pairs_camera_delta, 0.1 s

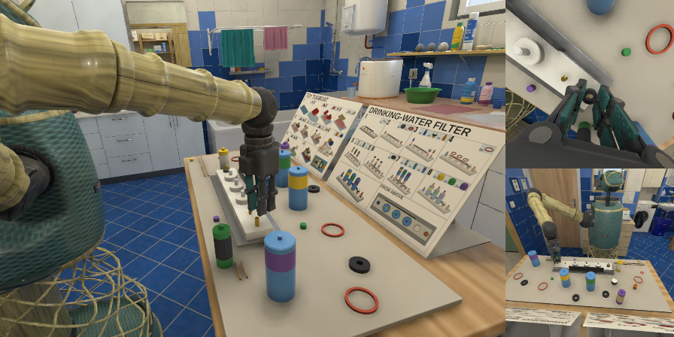R 21 85 676, 5 93 38, 64 26 -72, 23. Base. Camera 431, -5 -93 -37

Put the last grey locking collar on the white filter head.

position x=-2 y=+1 z=-1 grip=-3 | base forward=+0 left=+0 turn_left=+0.0
